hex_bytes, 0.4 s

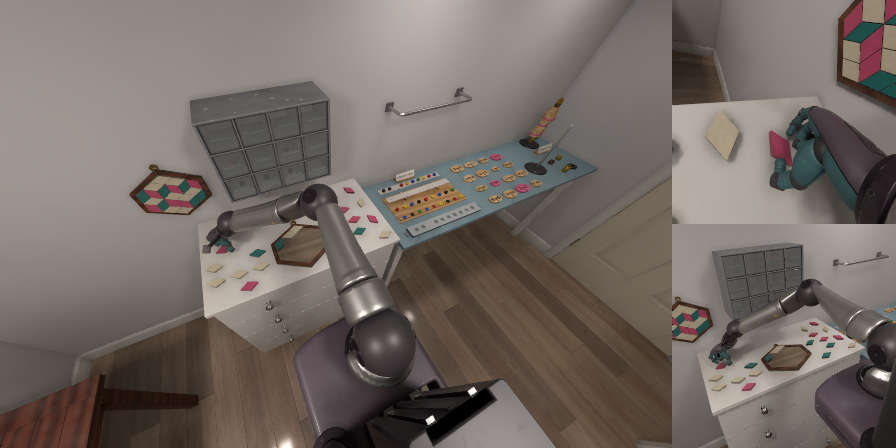R -462 786 505, 0 100 0, -92 0 40, 24, tips 16 19 106, 16 74 107, 6 44 74, -10 40 66, -21 39 59. Base. Camera 796, 0 78 63, 100 0 0

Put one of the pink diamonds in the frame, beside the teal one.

7F97FA825800800800D2380883C8038067C28028008038128027FE7F67FE80780D800800800
